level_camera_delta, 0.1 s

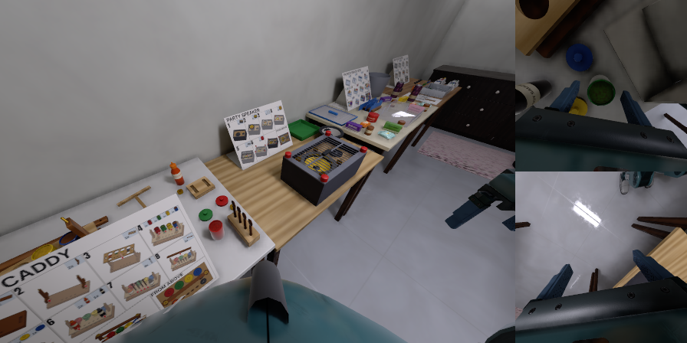R 474 322 193, 0 100 0, -100 0 4, 110. L -561 541 -54, 3 98 20, 99 -1 -12, 75. Base. Camera 605, 0 67 74, 100 0 0

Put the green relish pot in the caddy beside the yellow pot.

R500500500 L500500500500500500460 B500500500
